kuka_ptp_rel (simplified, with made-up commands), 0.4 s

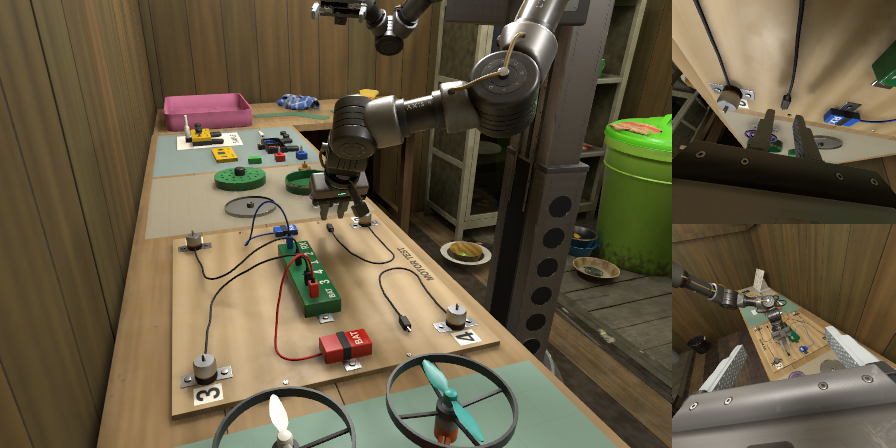R joints 21 48 -5 133 -60 11 -113, 425 -164 440, 25 94 -25, 97 -24 7, 110. L joints 31 33 -43 74 -65 -12 15, 490 202 49, 7 -56 -83, 99 12 0, 27. Torso joints 928. Base. Camera 611 1131 449, -13 -90 -41, -99 14 0

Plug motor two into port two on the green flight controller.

R: PTP_REL {A1 -0.02, A2 0.01, A3 0.00, A4 -0.20, A5 -0.01, A6 0.13, A7 -0.14}
L: PTP_REL {A1 0.00, A2 -0.35, A3 -0.23, A4 -0.82, A5 0.39, A6 0.07, A7 -0.59}
